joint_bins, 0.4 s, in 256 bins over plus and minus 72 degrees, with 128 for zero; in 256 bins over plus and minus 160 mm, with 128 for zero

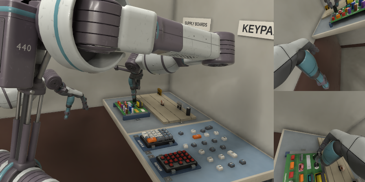R joints 93 26 -102 106 37 -60 74, 659 103 72, 2 2 -100, 92 40 3, 6, tips 21 40 153, 24 75 155, 9 56 79. L joints -14 37 6 135 20 -65 22, 425 339 -13, 5 2 -100, -100 2 -5, 119, tips 21 14 152, 30 -130 154, 6 -130 154. Torso joints 533. Base. Camera -410 -621 528, 79 52 -32, 56 -83 2

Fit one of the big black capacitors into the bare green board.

127 128 128 128 128 128 128 16 127 120 130 127 137 131 128 128 128 128 128 128 128 128 128 128 255 128 128 128 128 128 128 128 128 128 128 128 128 128
